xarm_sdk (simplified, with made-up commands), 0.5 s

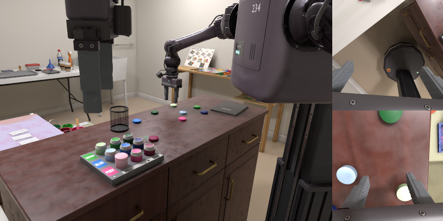R 229 -683 63, 0 1 -100, 64 -77 0, 60. L 450 243 342, 0 0 -100, 0 -100 0, 110. Base. Camera 392 587 429, -10 -94 -32, -99 10 3
right.set_servo_cartesian([229.4, -682.6, 63.0, -179.8, -0.3, 39.9])
right.set_gripper_position(463)
left.set_servo_cartesian([449.8, 243.3, 342.2, -179.9, 0.1, 0.0])
left.set_gripper_position(850)
base.move(0.0, 0.0, 0.0)

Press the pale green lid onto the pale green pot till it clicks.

right.set_servo_cartesian([205.1, -748.1, 46.9, -180.0, -0.1, 39.9])
left.set_servo_cartesian([450.1, 243.3, 342.1, -179.9, 0.1, 0.0])
base.move(0.0, 0.1, 0.0)
